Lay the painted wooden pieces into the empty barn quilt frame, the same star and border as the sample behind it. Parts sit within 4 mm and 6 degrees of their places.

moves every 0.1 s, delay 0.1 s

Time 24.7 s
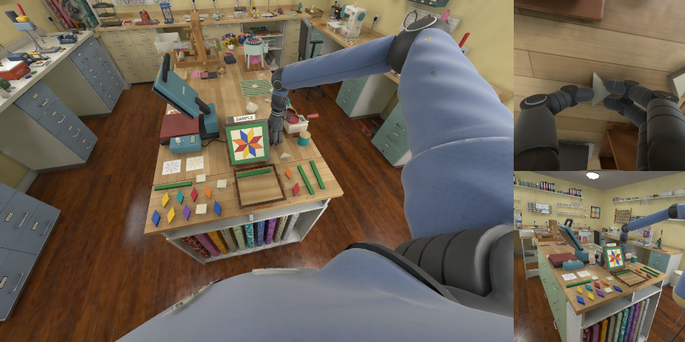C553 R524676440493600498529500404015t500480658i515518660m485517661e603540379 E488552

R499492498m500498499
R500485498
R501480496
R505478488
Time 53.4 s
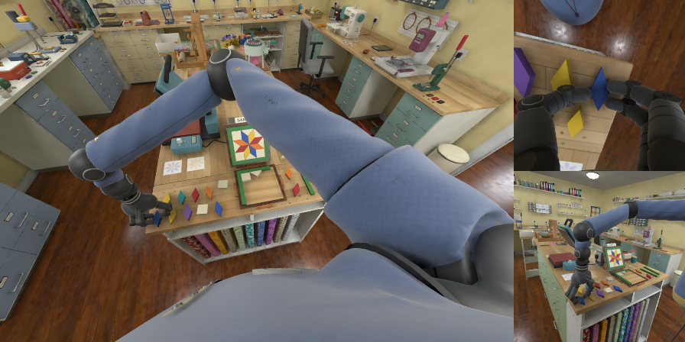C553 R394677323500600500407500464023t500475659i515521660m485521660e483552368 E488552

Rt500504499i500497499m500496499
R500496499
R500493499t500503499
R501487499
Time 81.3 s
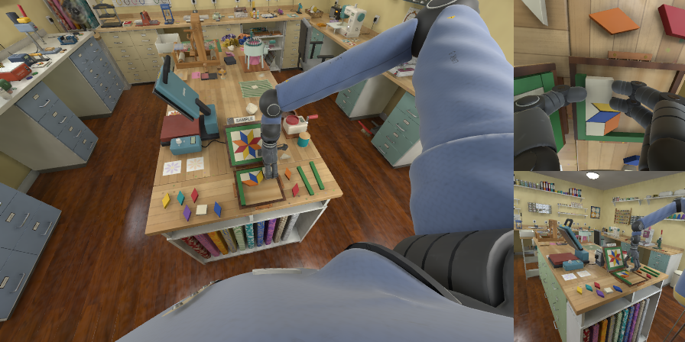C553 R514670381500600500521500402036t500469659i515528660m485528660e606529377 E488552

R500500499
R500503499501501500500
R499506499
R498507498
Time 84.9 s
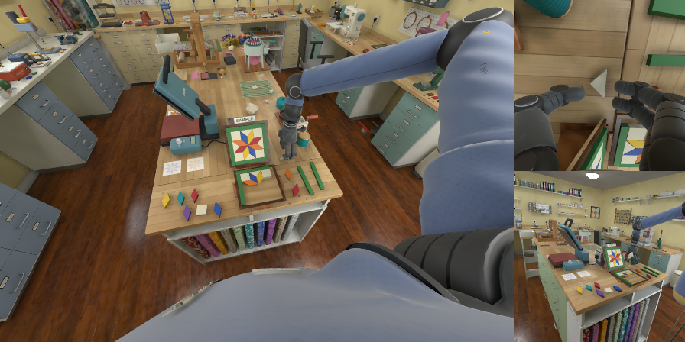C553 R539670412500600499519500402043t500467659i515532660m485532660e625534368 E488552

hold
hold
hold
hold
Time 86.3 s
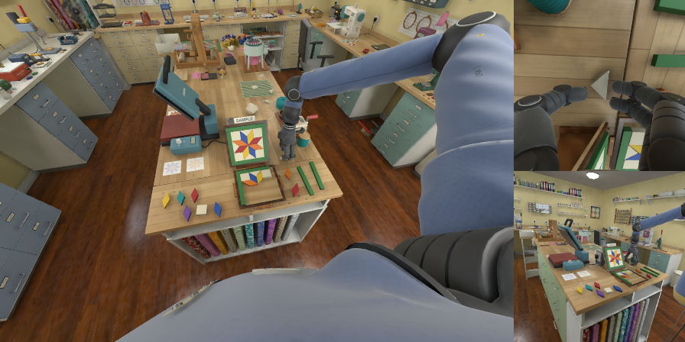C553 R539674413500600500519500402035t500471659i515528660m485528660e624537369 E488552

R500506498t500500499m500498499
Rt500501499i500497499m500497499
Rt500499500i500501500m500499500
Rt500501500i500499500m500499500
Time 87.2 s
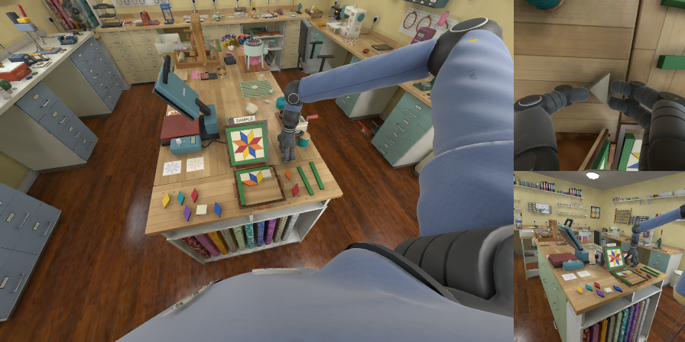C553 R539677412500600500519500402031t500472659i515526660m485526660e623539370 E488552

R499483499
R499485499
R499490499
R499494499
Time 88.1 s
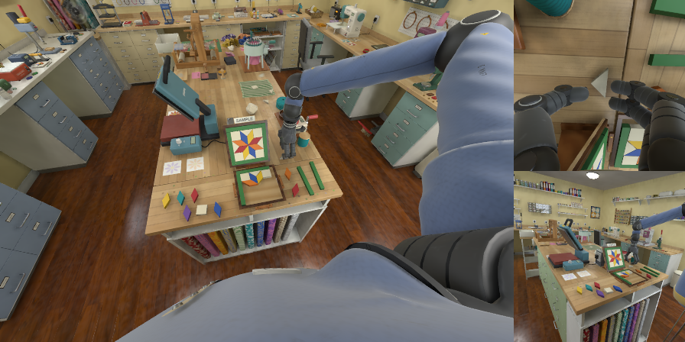C553 R539670412500600500519500402032t500472659i515526660m485527660e625535369 E488552

R499512499
R500514499500500500500
R500511499
R500505499500500500500
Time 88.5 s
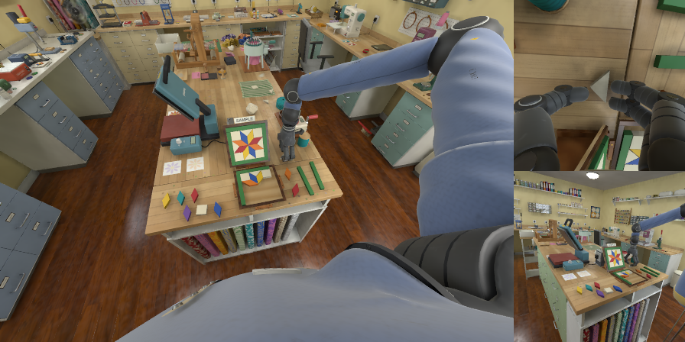C553 R539675412501600500520500402032t500472659i515526660m485527660e623539370 E488552

R499501498
hold
hold
R500499499
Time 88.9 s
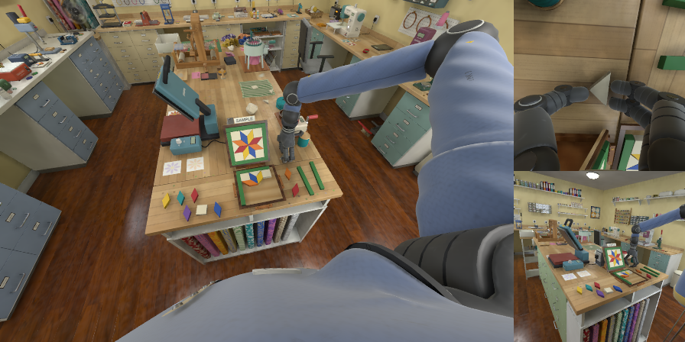C553 R539678412501600500520500402032t500472659i515526660m485527660e623540370 E488552

hold
hold
hold
R500498499
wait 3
R499495499
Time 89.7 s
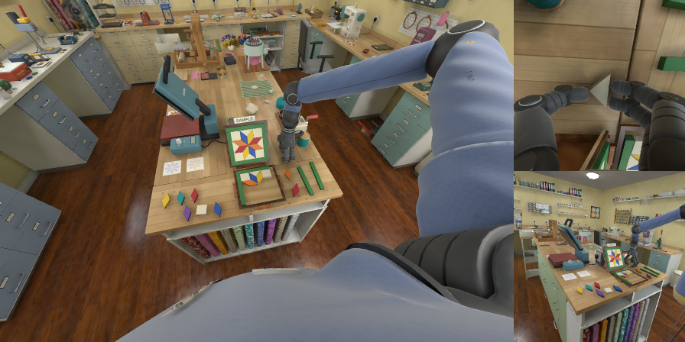C553 R539678412501600500520500402032t500472659i515526660m485527660e623540370 E488552

R499491498
R499487498
R499484499
R499485500
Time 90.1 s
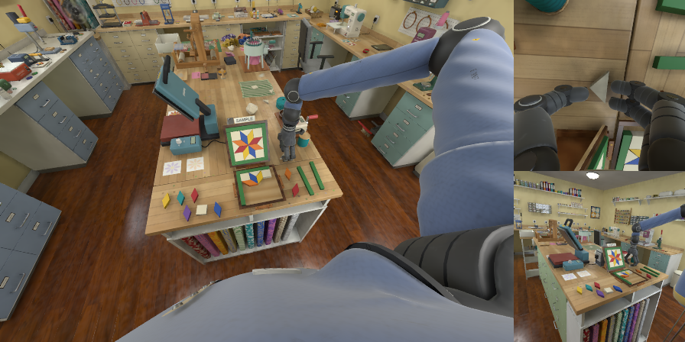C553 R539675412501600500520500402032t500472659i515526660m485527660e624538369 E488552

R499489499
R499494499
hold
R500499499
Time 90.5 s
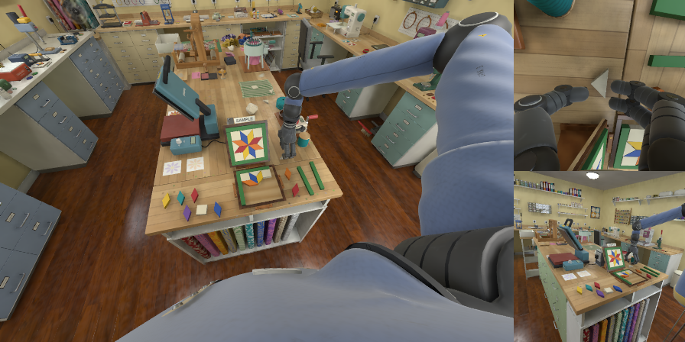C553 R539670412501600500520500402032t500472659i515526660m485527660e625536369 E488552

hold
hold
R499503498
R499508498
R499512499
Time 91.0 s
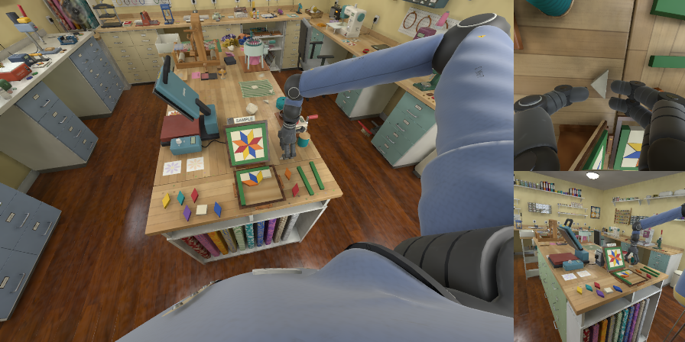C553 R539671412501600500520500402032t500472659i515526660m485527660e624537369 E488552

R499513499
R499510499
R499506499
hold
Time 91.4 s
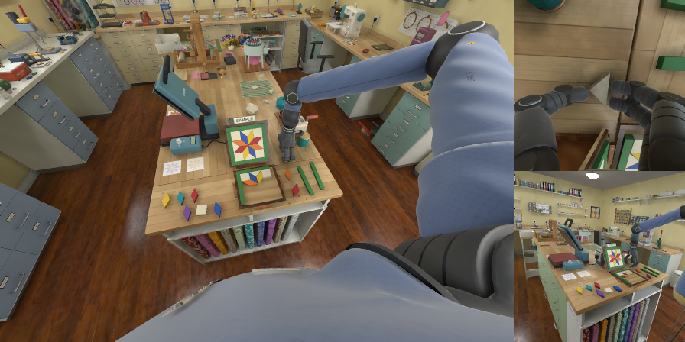C553 R539678412501600500520499402032t500472659i515526660m485527660e623540370 E488552

hold
hold
hold
R499495499
R499491499
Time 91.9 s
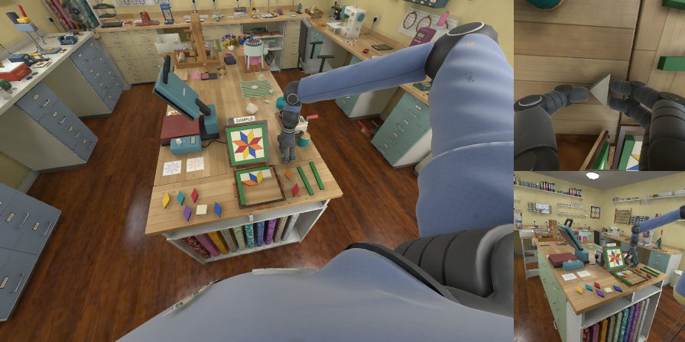C553 R539678412501600500520500402032t500472659i515526660m485527660e623541370 E488552

R499487498
R499484498
R500485499
R500490499
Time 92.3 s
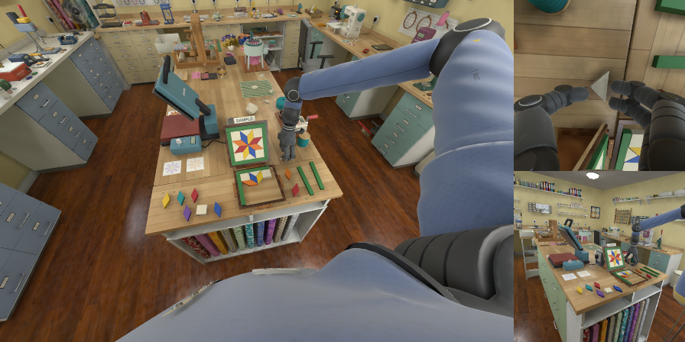C553 R539673412500600500520500402032t500472659i515526660m485527660e624538369 E488552

R499494499
hold
hold
hold
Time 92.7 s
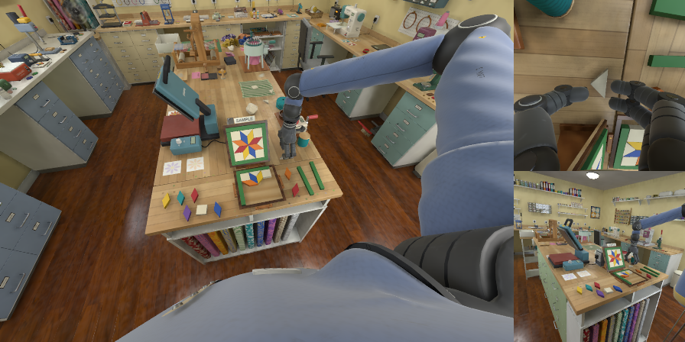C553 R539671412501600500520500402032t500472659i515526660m485527660e625537369 E488552

R499503499
R499508499500500501500
R499512499
R500513499
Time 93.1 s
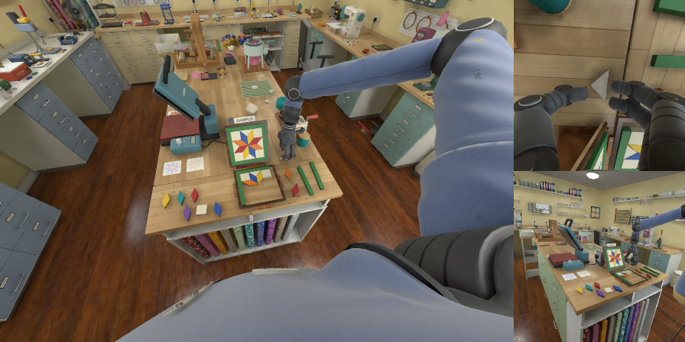C553 R539673412500600500520500402032t500472659i515526660m485527660e625539369 E488552

R499510499
R499506499
hold
hold
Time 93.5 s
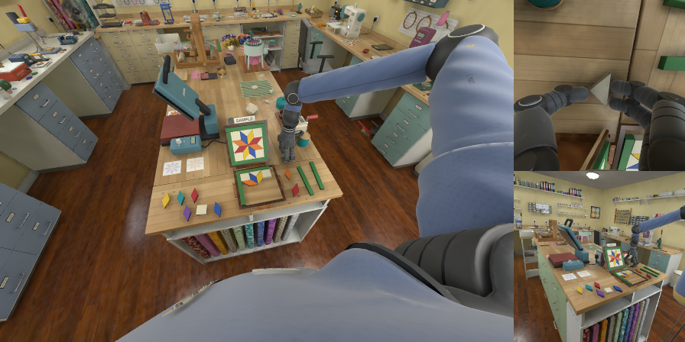C553 R539678412500600499520499402032t500472659i515526660m485527660e624542369 E488552

hold
Rt500505500i500495500m500495500
hold
R499498499t500505500i500494500m500495500
Rt500500499i500498500m500495500
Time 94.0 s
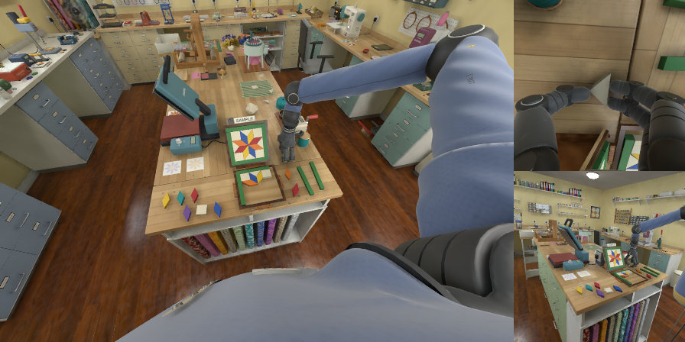C553 R539678412500600500520500402026t500475659i515524661m485524660e624542370 E488552

Ri500498499m500499499
Rt500501498i500498498m500498499
R499497499
R499494499t500504499i500497499
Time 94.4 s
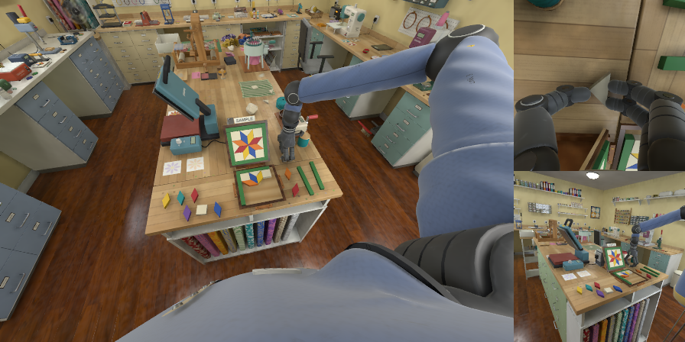C553 R539678413500600500520500402024t500475659i515522660m485521660e624542370 E488552

R499489498500501500500
R499482497m500498499
R497478491500505500500
R494478481500511499500
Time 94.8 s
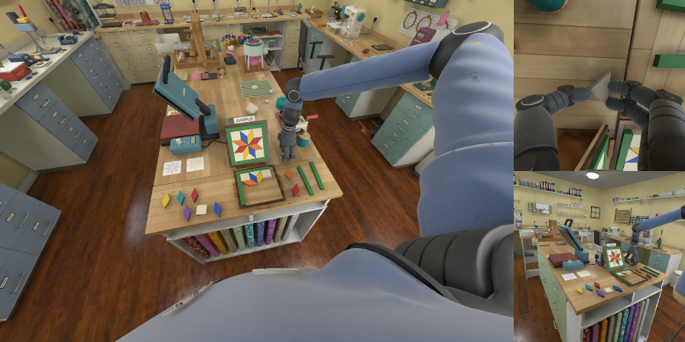C553 R539673412499600500519500402023t500476659i515522660m485521660e625540369 E488552

R489482469500519499500
R483486458500527500500e503499498
R477490453499531500500e497501502
R471494455499532500500e486505508
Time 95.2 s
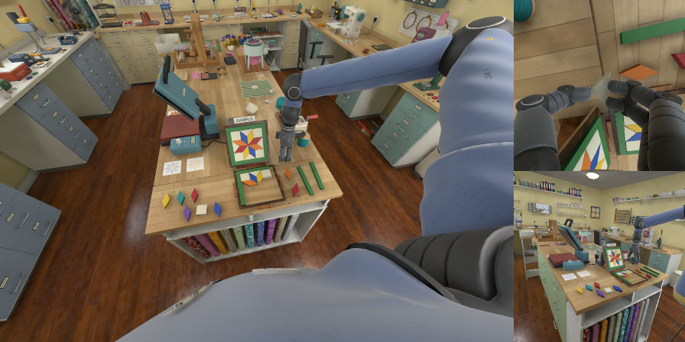C553 R534666400500600500491500400023t500476659i515522660m485521660e628537367 E488552

R466497458499532500500e479507512
R460499460499532500500e473508515
R457501462499532500500e465509518
R455503466499533500500
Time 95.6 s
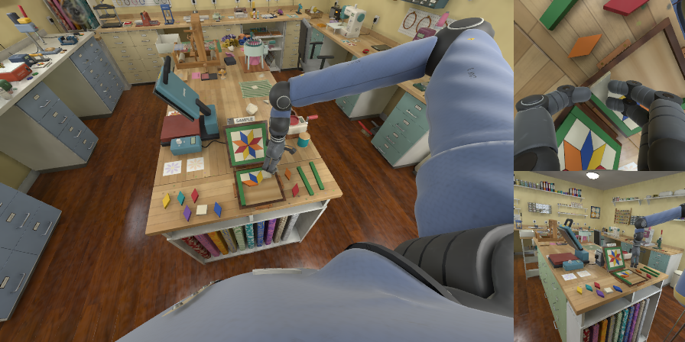C553 R522665383500600500450500413023t500476659i515522660m485521660e618539373 E488552

R454505469499533500500
R453508469499532500500e449502518
R455507472500531500500e448492516
R464505478500525500500e461500511
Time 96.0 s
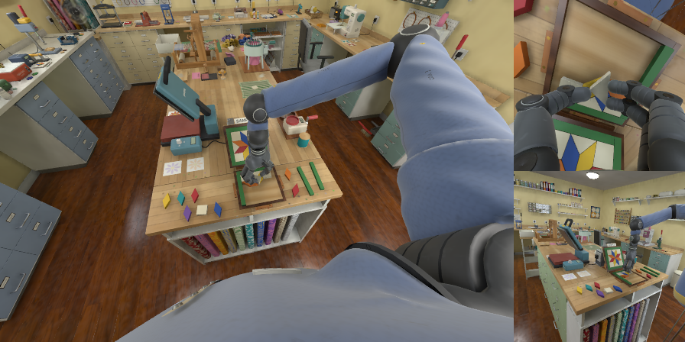C553 R499668367500600500411500454023t500476659i515522660m485521660e597542382 E488552

R477503486500516500500
R489502493500508501500
hold
hold
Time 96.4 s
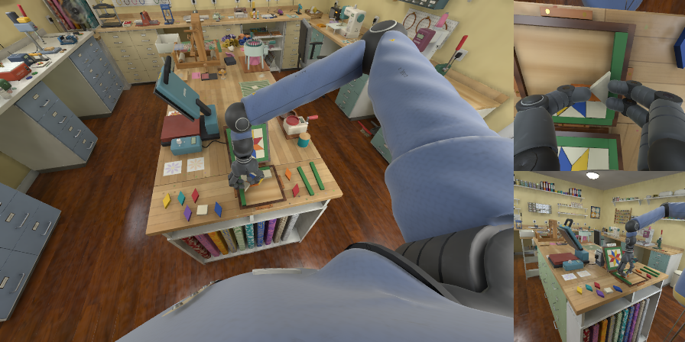C553 R489670361501600500402501478023t500476659i515522660m485521660e584543385 E488552

hold
hold
hold
R499501499
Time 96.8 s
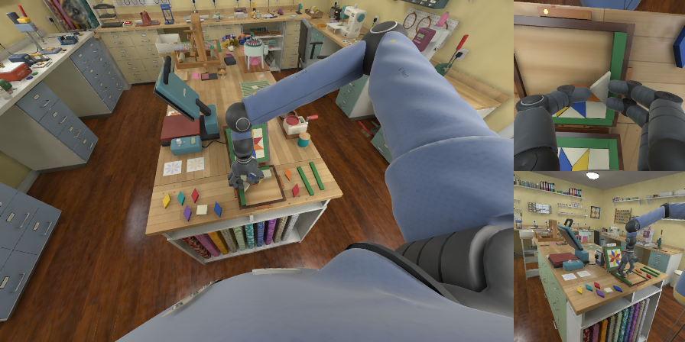C553 R488670361500600500402500479023t500476659i515522660m485521660e584543385 E488552

R499504499
R499506500
R499507500500499501500
R498506500
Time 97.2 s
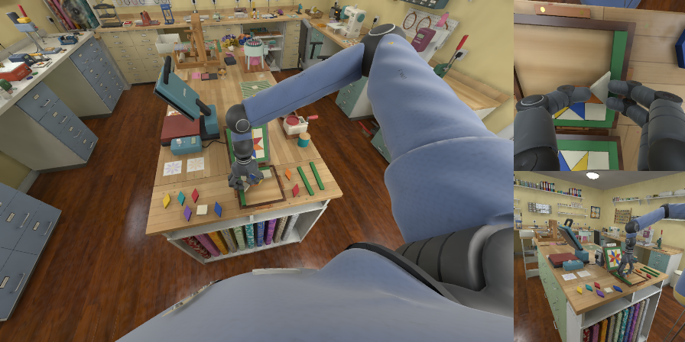C553 R488672361500600500402500479023t500476659i515522660m485521660e584545385 E488552

R498505501
R497503502
R497501502
R498500501
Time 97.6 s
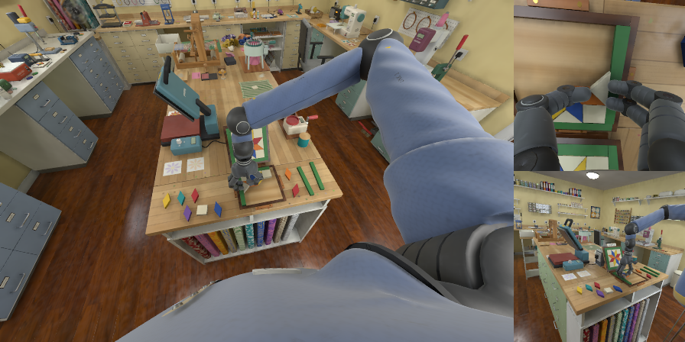C553 R488675362499600500402499478023t500476659i515522660m485521660e584547385 E488552

R499500499
R499500499
hold
hold
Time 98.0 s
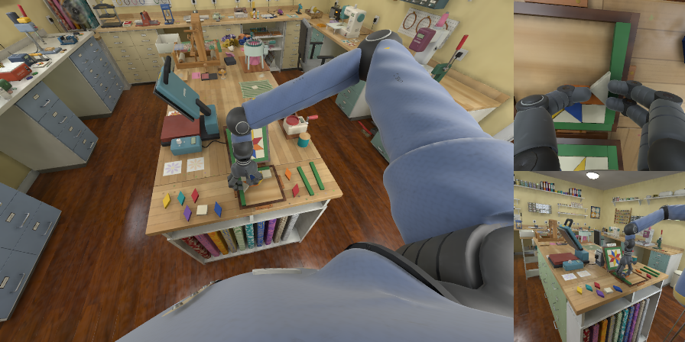C553 R487676363499600500402499478023t500476659i515522660m485521660e584547385 E488552

hold
Rt500502499i500499500m500499500
R499498499t500501500i500500501m500500501
Rt500498500i500502500m500502500
R500498498t500497500i500503500m500503500
R500497498t500496500i500504500m500504500
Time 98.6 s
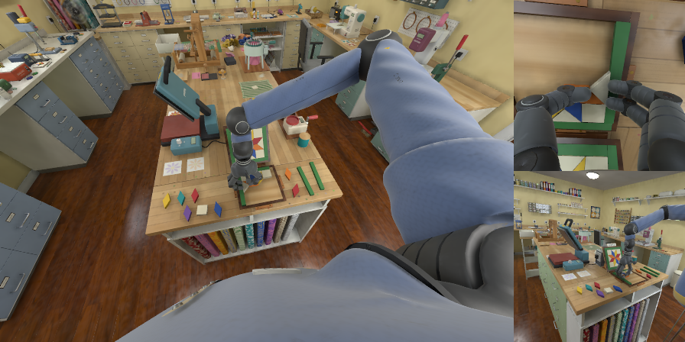C553 R487675363499600500402499478024t500475659i515522661m485522661e584547385 E488552

R499495499t500498500i500503500m500503500
R499491499
R497487499
R488487497e489492501
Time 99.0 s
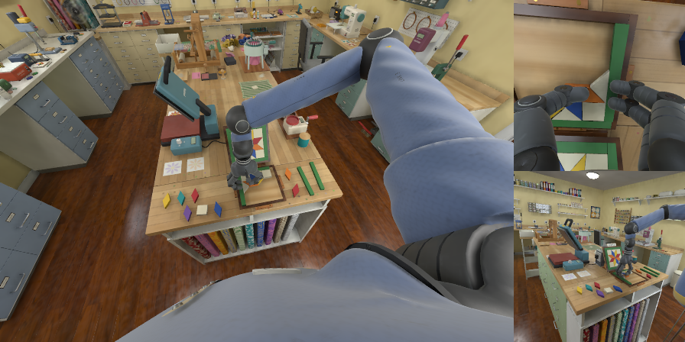C553 R487674363499600500402499478030t500472659i515525661m485525660e584546385 E488552

R476489494500501499500e475493504
R461493491e460498506
R449498489500502500500e450502506
R442501486500502500500
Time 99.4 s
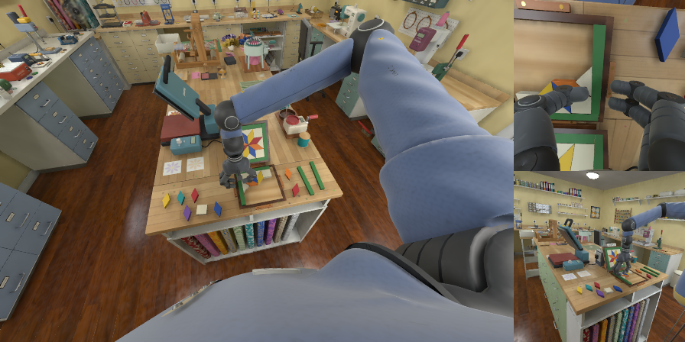C553 R477669361499600500402499479031t500472659i515526660m485525660e573543387 E488552

R440500486
R440500486500501500500
R441501487500502500500e440503495
R444501487501502500500e440485492
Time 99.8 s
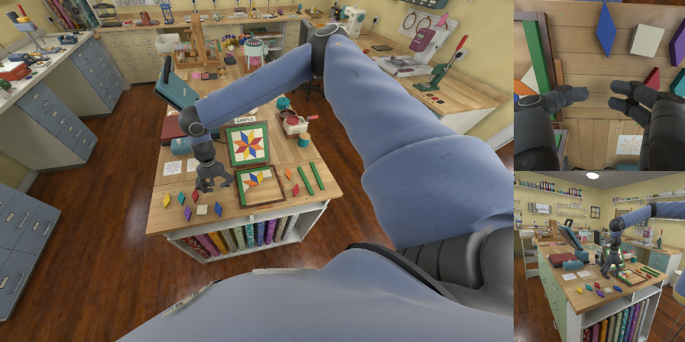C553 R455670356500600500402500481031t500472659i515526660m485525660e546546388 E488552

R451500488501501500500e447485490
R465499491e467496493
R479500495500501501500e483503496
R491499498
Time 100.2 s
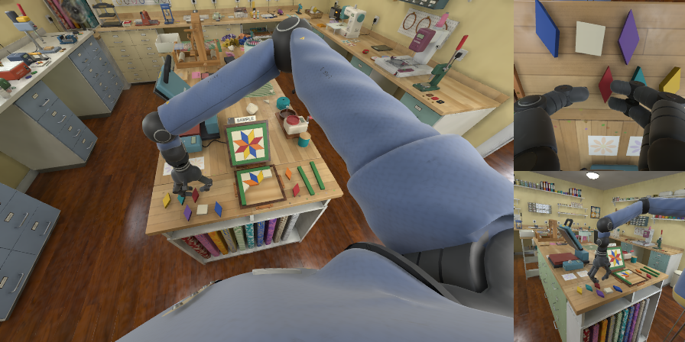C553 R432670351501600500401501483031t500472659i515526660m485526660e523541384 E488552

hold
hold
R499504499
R499509500
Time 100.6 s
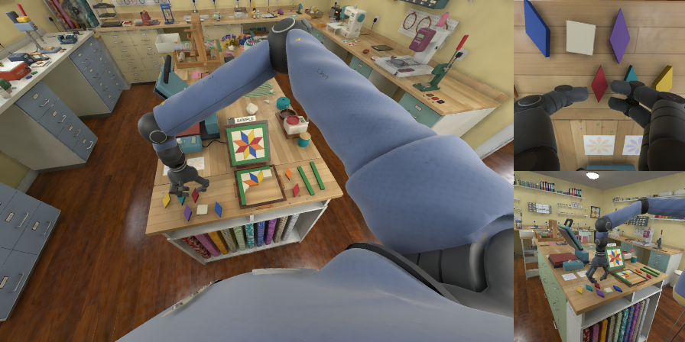C553 R429670351500600500401500484031t500472659i515526660m485526660e521541384 E488552

R499513500
R500514500501499500500
R500511500
R500506499
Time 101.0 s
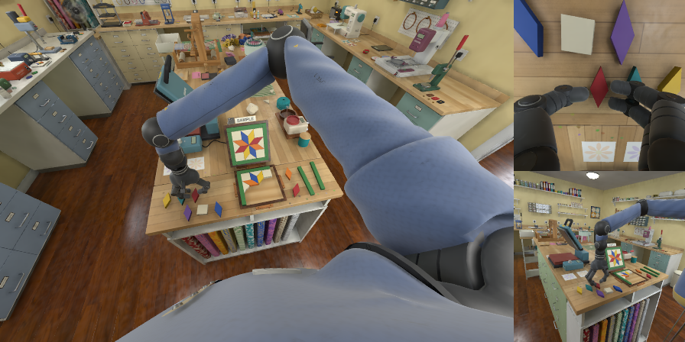C553 R429676351500600500401500484031t500472659i515526660m485526660e521545384 E488552

hold
hold
R499499499
hold
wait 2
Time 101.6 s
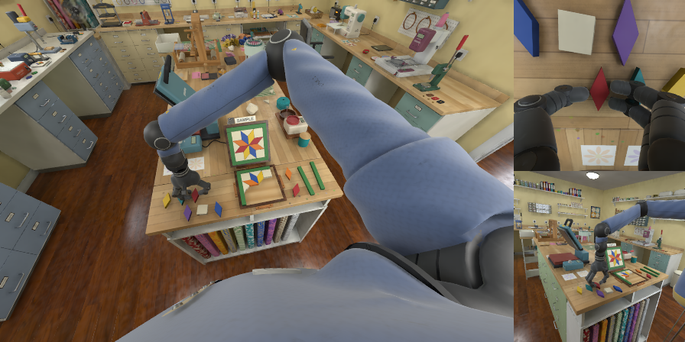C553 R429677351500600500401500483031t500472659i515526660m485526660e520547384 E488552

Rt500507500i500495500m500495500
R500500499
Ri500495500m500495500
Rt500503500i500494500m500495500
Rt500499499i500498499m500498499
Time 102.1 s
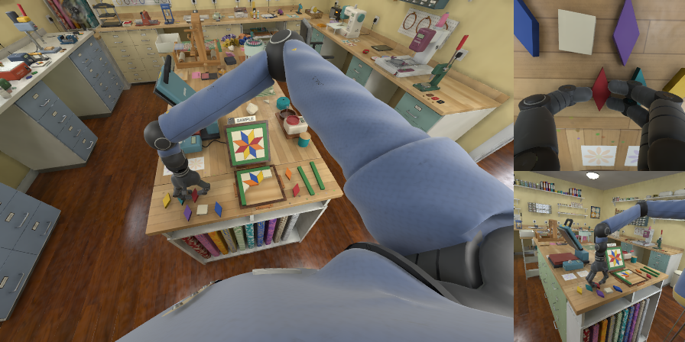C553 R429678352500600500401500483022t500477659i515522661m485522661e520547384 E488552

Rt500501498i500497498m500497498
R499498499
R499494499t500504498i500497499m500497499
R500489499i500497499
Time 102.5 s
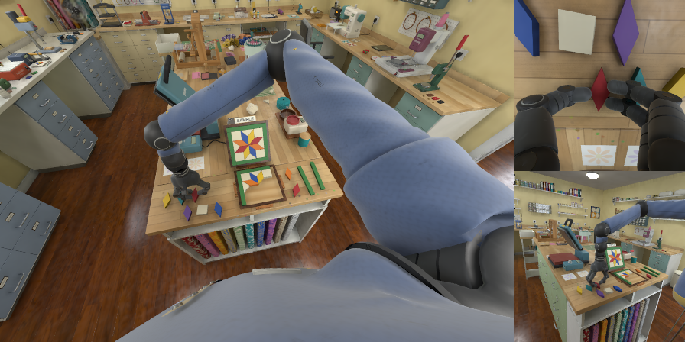C553 R429677352500600500401500483022t500476659i515521660m485521660e520547384 E488552

R500484499
R505483500500497500500
R513484502500491500500
R524488505500482500500
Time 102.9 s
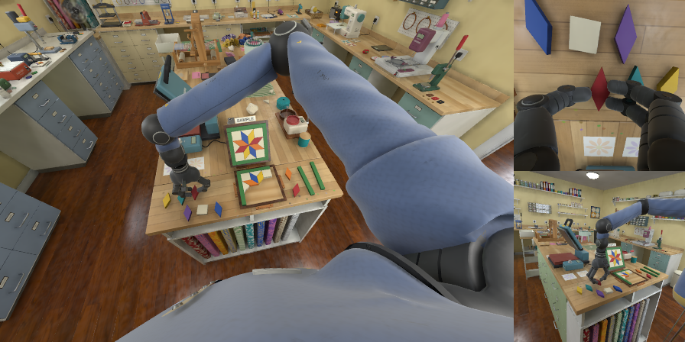C553 R431671352500600500402500480022t500476659i515521661m485521661e523543384 E488552

R536493507500474500500e533482505
R545497509500469500500
R549499511500466499500
R549500511500466499500
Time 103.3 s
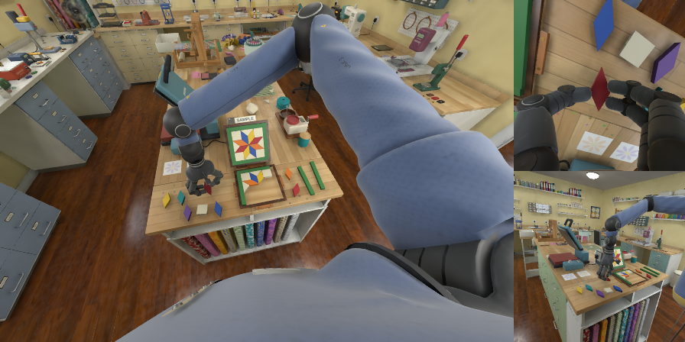C553 R448668356499600501419500442022t500476659i515521661m485521661e537535386 E488552

R549500510499466500500e546487501
R550501510499465499500e547486500
R550500511500465499500e547487498
R550500511500465500500e546489495
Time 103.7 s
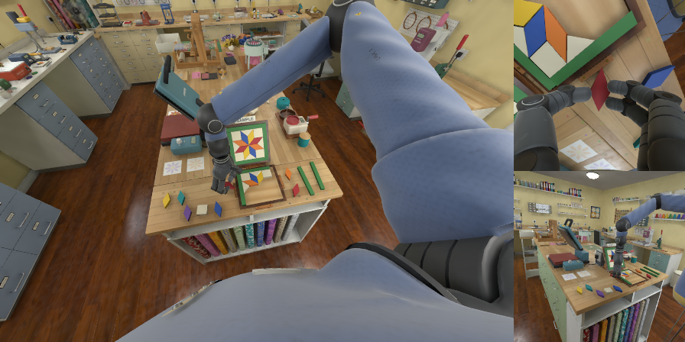C553 R470669361499600500460500408022t500476659i515521661m485521661e557529386 E488552

R549499511500465500500
R550499510500465499500
R550500511500465499500e547491491
R547500510500467499500e552502490
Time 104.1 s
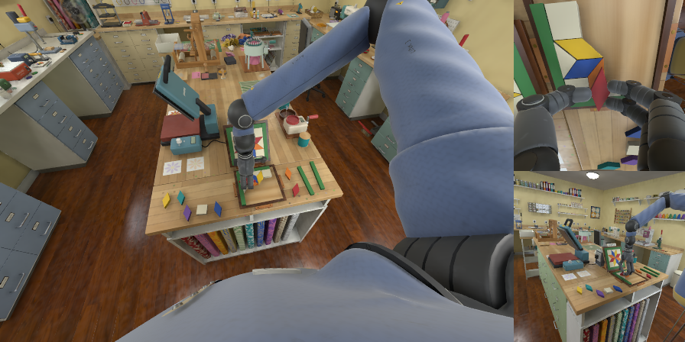C553 R492669366500600500513500401022t500476659i515521661m485521661e578524384 E488552

R543500509500470500500e557516489
R535500507500476500500e551523489
R523499505501483499500e535518492
R511499502501491499500
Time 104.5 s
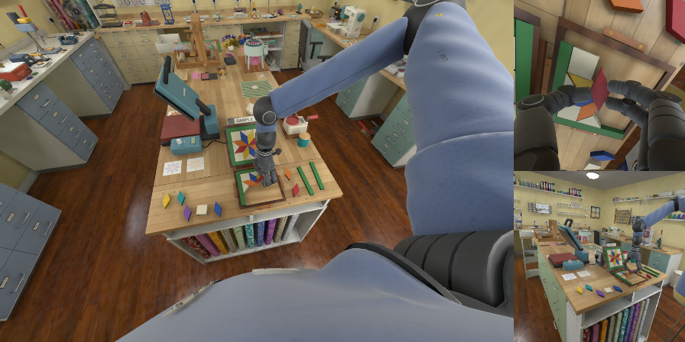C553 R510670370499600499552500414022t500476659i515521661m485521661e600528379 E488552

R502499500500497499500
hold
hold
hold
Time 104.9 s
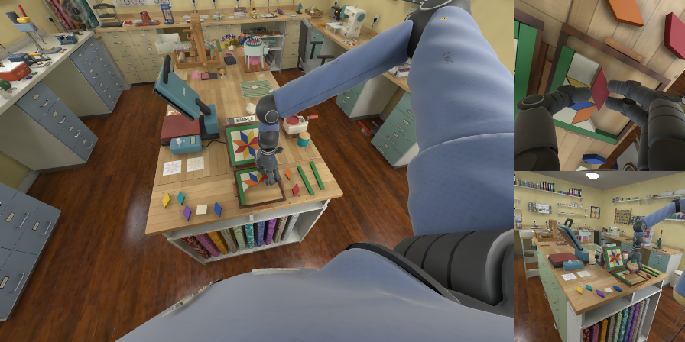C553 R512670370500600500556500417022t500476659i515521661m485521661e604530378 E488552

R500500498501500500500
R499502498
R499505499501499500500
R499507499
